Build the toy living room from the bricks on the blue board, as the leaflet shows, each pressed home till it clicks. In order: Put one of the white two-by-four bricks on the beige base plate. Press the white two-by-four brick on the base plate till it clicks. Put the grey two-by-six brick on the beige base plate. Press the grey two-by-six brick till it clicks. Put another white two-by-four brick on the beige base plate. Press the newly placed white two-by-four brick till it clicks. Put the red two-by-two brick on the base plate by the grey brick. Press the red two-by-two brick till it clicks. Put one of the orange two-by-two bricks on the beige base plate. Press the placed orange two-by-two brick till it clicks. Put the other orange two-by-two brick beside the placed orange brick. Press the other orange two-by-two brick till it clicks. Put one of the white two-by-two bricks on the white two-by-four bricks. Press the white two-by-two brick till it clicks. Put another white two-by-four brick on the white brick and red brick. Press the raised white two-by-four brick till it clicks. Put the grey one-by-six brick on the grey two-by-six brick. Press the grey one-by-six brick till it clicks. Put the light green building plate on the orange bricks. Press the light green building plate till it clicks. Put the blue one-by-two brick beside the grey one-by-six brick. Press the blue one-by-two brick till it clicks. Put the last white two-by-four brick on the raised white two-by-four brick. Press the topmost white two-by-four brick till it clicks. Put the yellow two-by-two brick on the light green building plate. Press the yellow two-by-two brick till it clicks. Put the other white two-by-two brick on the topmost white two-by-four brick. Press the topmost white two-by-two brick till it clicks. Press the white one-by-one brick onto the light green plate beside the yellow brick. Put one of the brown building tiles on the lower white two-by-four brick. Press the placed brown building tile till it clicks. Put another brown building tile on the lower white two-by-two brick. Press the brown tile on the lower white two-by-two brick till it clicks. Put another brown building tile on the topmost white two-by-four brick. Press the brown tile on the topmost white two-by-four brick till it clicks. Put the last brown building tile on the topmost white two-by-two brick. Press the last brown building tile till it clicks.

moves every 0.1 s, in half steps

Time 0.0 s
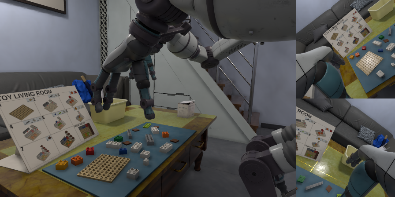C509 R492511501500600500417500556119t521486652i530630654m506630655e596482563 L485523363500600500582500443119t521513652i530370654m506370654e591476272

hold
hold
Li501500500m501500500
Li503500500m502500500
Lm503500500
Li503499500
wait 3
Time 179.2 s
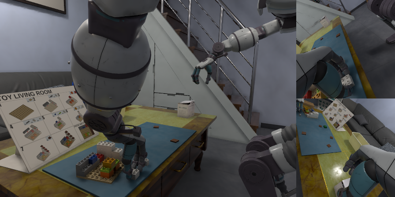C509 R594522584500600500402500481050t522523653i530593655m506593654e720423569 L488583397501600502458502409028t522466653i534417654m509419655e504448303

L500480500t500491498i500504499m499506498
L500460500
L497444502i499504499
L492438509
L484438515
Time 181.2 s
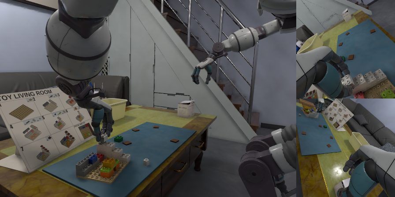C509 R594522584500600500402500481050t522523653i530593655m506593654e720423569 L455564429501600503471503404027t522466653i533418654m509419655e490449322

L500502500
L500502500
hold
hold
L500502500
Lt499491498
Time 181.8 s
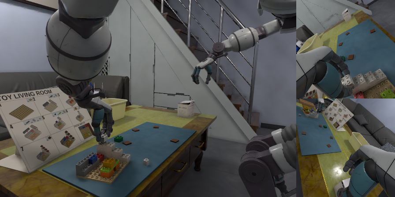C509 R594522584500600500402500481050t522523653i530593655m506593654e720423569 L455564429501600503471503404027t522466653i533418654m509419655e490449322

hold
hold
L500502500498504501500
L500504500498508504500
L500506500
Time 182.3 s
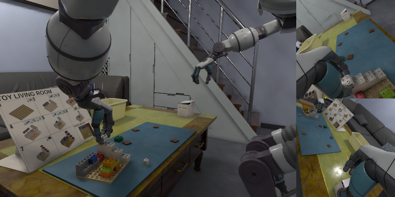C509 R594522584500600500402500481050t522523653i530593655m506593654e720423569 L455565429500600502468502405027t521466653i533418654m509419655e489449323

L500506500
L500508500
L500508500
L504506499
hold
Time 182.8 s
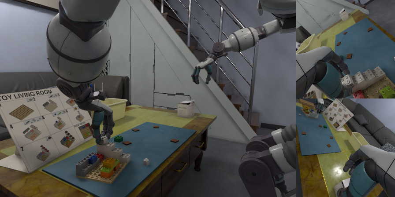C509 R594522584500600500402500481050t522523653i530593655m506593654e720423569 L455566429499600502467502405027t521466653i533418654m509419655e489450323

L504504502
L499504506
L497504502
L493504498
L498504494
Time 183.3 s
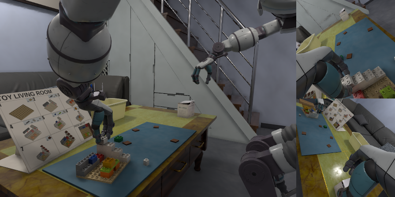C509 R594522584500600500402500481050t522523653i530593655m506593654e720423569 L455566429500600502467502405027t521466653i533418654m509419654e489450324

L502504493t499493498i500502500m500504499
L502504496t500498500i500501500m500502500
L500502500t500501500i500501500m500501500
Li500500499m500500499
L500498500t500501500i500499500m500499500
L502486499500496497500t500501500m500499500
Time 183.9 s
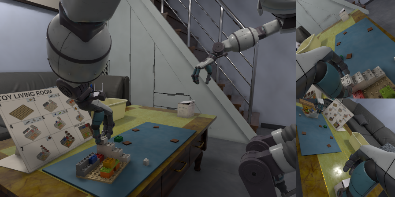C509 R594522584500600500402500481050t522523653i530593655m506593654e720423569 L455566428500600502467502405030t521467653i533416654m509417655e489450323

L503472498500494497500t500499500i500501501
L503470498502494499500
L502478499
hold
hold
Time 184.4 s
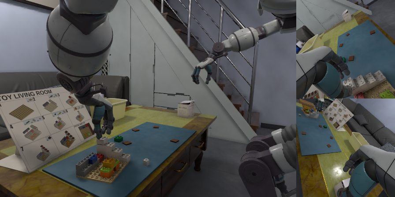C509 R594522584500600500402500481050t522523653i530593655m506593654e720423569 L456561428501600503471503404029t521467653i533417655m509417655e491448320

hold
Lt500496500i500505500m500504500
L500498500t500495500i500506500m500506500
Lt500495500i500506500
Lt500495500i500505500m500505500
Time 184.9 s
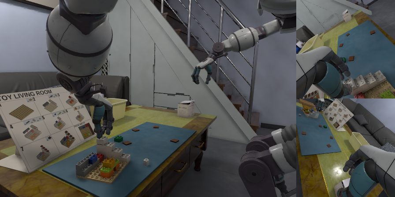C509 R594522584500600500402500481050t522523653i530593655m506593654e720423569 L456561428501600503471503404020t522462653i533422655m509422655e491448320

Lt500498499i500502499m500502499
Lt500494499i500504499m500504499
Lt500499500i500501500m500501500
L500502500t500498500i500502500m500502500
L500504500t500496499i500503499m500503499
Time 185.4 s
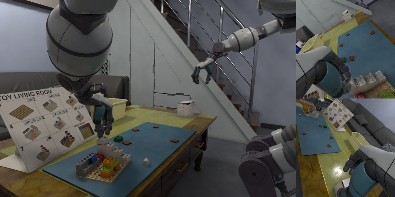C509 R594522584500600500402500481050t522523653i530593655m506593654e720423569 L456561428501600503471503404012t522458653i533426655m509425655e491448320

L500506500t500501500i500499500m501500500
L500508500
L500512500m500498501
L500514500e494500509
L502518499
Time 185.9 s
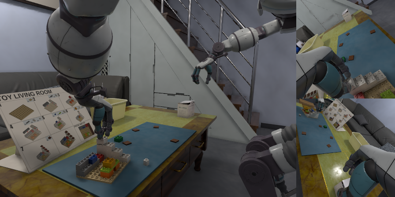C509 R594522584500600500402500481050t522523653i530593655m506593654e720423569 L456563429501600503471503404012t522459653i533425655m509426654e490448321

L503520498497500500500
L504524495
L504528495t500499500m500497502
L501532494m501496503
L501532494t500496500i500501500m500496503
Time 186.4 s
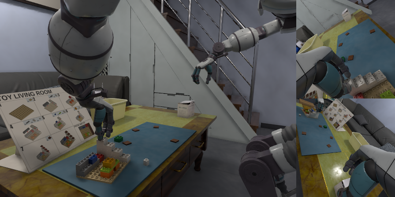C509 R595522584500600500402500481050t522523653i530593655m506593654e720423569 L456564429500600503471503404013t521461653i533425655m509429651e490449322

Lt501493498i500503499m500497503
hold
Lt501493498
hold
L501528494m500499502
L498516494t501495499i500499500m500498502
L498500494t501498500i500497501
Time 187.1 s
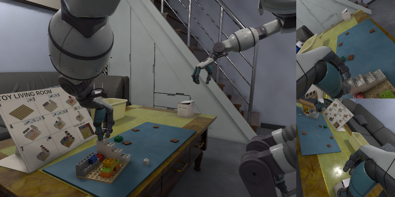C509 R595522584500600500402500481050t522523653i530593655m506593654e720423569 L456564429500600503470503404011t521459653i533427654m508429650e490449322

L498482497t501501501i500497501m500497503
L500462500497500500500m500497503
L501450502m501497502
L503452500496500501500t500501500i500499500e501472492
L500472500
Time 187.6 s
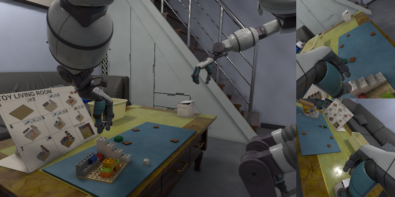C509 R594522584500600500402500481050t522523653i530593655m506593654e720423569 L456555428500600501471501404015t522460654i533424655m509424654e491445319

hold
hold
L500500500
hold
hold
hold
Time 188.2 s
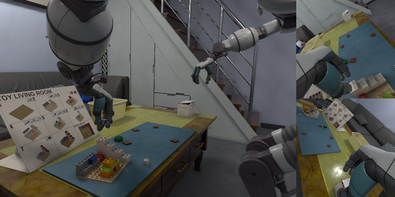C509 R594522584500600500402500481050t522523653i530593655m506593654e720423569 L456554428500600500471500404016t521460653i533424655m509424654e491444319

L500498500
hold
hold
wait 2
Lt500506501i500492502m499503497
Lt500520503i498476504m498516483
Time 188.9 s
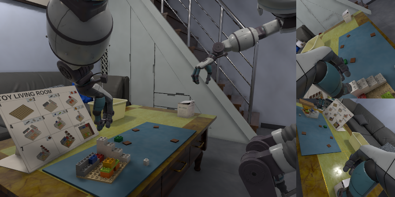C509 R594522584500600500402500481050t522523653i530593655m506593654e720423569 L456554428500600500471500404020t521463654i534420656m509426652e491443319

Lt500539502i493463502m498521461
Lt500544498i492463498m499515451
Li491470494m500507461
Lt500519495i494483495m501501481
Lt500509498m501502492
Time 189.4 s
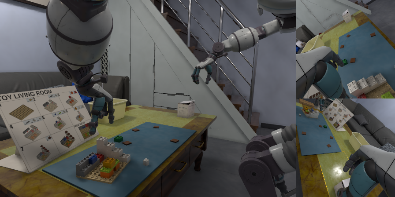C509 R594522584500600500402500481050t522523653i530593655m506593654e720423569 L456554428500600500471500404081t521511652i523373653m508446598e491443319

Lm501500494
hold
hold
hold
L516504495500488500500t500493501i499510502
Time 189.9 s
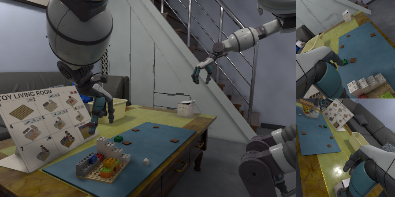C509 R594522584500600500402500481050t522523653i530593655m506593654e720423569 L456554428500600500471500404084t521514652i522372653m508446593e491443319

L532508489500474500500t500489501i499513502
L545510483500466500500t500487501i500515501
L547506482501464502500t500488500i500512500
L549508482501462502500t500489500i500511500
L549510482501462502500t500489500i500511495
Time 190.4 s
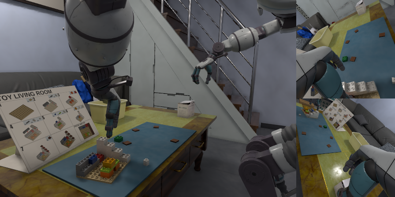C509 R594522584500600500402500481050t522523653i530593655m506593654e720423569 L467556424500600499502499400055t522495653i521393654m508446593e497441310

L548510484502464499500t500490498i501511489
L546508485502464499500t500490492i502510484
L546510485500464500500t502489484i503509485
L546510485500464500500t502490482i502509491e533520465
L546512485500464500500t502492487i502510496
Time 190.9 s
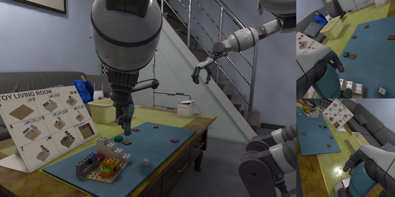C509 R594522584500600500402500481050t522523653i530593655m506593654e720423569 L479558420501600499532499405029t524478637i525410635m508446593e504442302

L547514482501462502500t501492494i501506499
L548514484501460502500t500491498i501505500
L548516484501462502500t500500502i500501500
L543518484501464502500t500502501i500502500m500500498
L538518487501468502500t500501500m500499500
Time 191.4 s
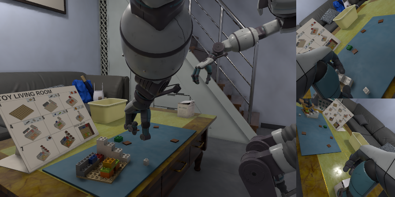C509 R594522584500600500402500481050t522523653i530593655m506593654e720423569 L491562416500600500561500421022t524473635i526417635m509446592e509446298

L533518490500474500500t500495498m500500501
L528518491500478500500t500494499
L524522492498480501500t500495499
L524524492498482501500t500500499i500502500m500500499
L519526495500486500500t500502500i500500501m500499500
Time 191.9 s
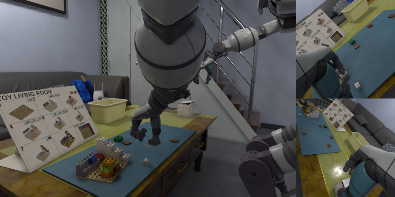C509 R594522584500600500402500481050t522523653i530593655m506593654e720423569 L498567414500600500574500433015t524468633i526418635m509446593e509450299

L514528495500490500500t500499500
L508530497t500499500i500501499m500500499
L504530499t500500501i500500499m500501500
L502522499t500499501e491508512
Li500499501m500500501
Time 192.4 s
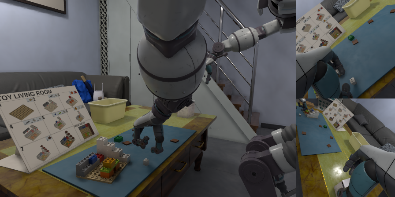C509 R594522584500600500402500481050t522523653i530593655m506593654e720423569 L499574414500600500577500436015t524467634i526418635m509446593e507454301

L498500501
Lt500499499
hold
L500506503
L499522508500498500500
L498538514
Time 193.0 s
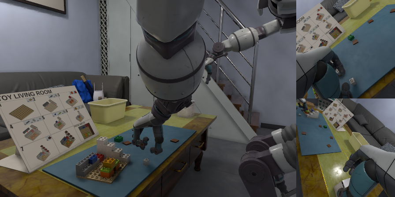C509 R594522584500600500402500481050t522523653i530593655m506593654e720423569 L499575414500600500577500436014t524466633i526417636m509446593e506456302

L498548514
L497550512
L500544507
L500534503
L499518498
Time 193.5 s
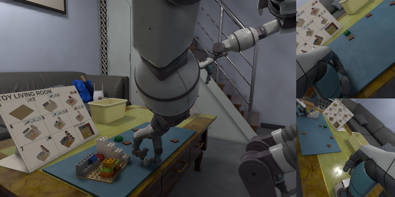C509 R594522584500600500402500481050t522523653i530593655m506593654e720423569 L499587417500600500577500436014t524466633i526417636m509446593e504463308

hold
hold
hold
L500502500
L500504500
L500506500
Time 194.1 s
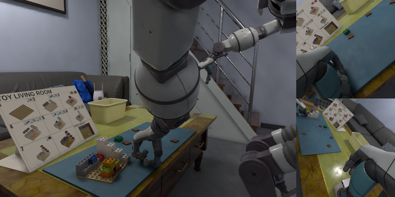C509 R594522584500600500402500481050t522523653i530593655m506593654e720423569 L499588417500600500577500436014t524466633i526417636m509446593e504464308

L500508500
L500508500
L500508500
L500506500
L500500500
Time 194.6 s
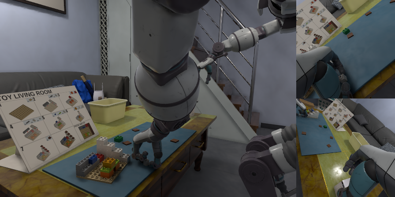C509 R594522584500600500402500481050t522523653i530593655m506593654e720423569 L499589417500600500577501436014t524466633i526418635m509446593e504465309

hold
hold
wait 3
L500488500
L500476500t500499500i500502500
L500478500t500496500i501505500
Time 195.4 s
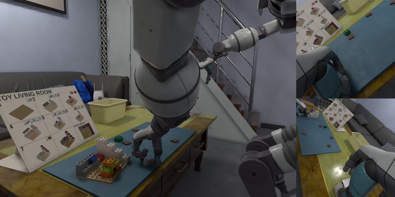C509 R594522584500600500402500481050t522523653i530593655m506593654e720423569 L499586417500600500577500436013t524466633i526418635m509446593e505464308

hold
Lt500496500i501505500
Li500505500
Li500505500
Lt499498500i500505500
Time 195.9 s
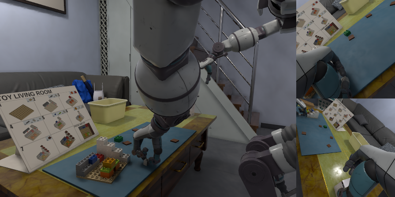C509 R594522584500600500402500481050t522523653i530593655m506593654e720423569 L499586417500600500577500436005t525461633i527426636m509446593e505463307

Lt500497500i501505500
Lt500496500i501505500
Lt500501500i500501500
Lt500498499i500503498m500500499
Lt501496497i501505496m500501496
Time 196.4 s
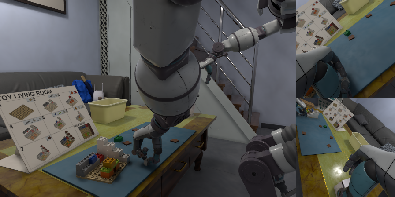C509 R594522584500600500402500481050t522523653i530593655m506593654e720423569 L499586417500600500577500436003t524460633i527429636m509446593e505463307

Lt501493497i501506496
Lm500500496
Lt500492498i501507497m500500496
Lm500500496
Lm500500496
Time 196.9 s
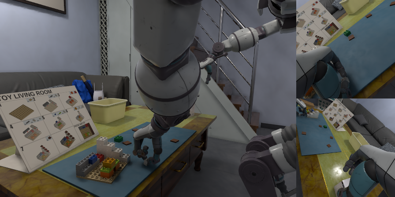C509 R594522584500600500402500481050t522523653i530593655m506593654e720423569 L499586417500600500577500436002t524459633i527429636m509446586e505463307

hold
L500494500t501493497i502508496m500500496
L500480500
L497466500m500500496
L494458499500498500500
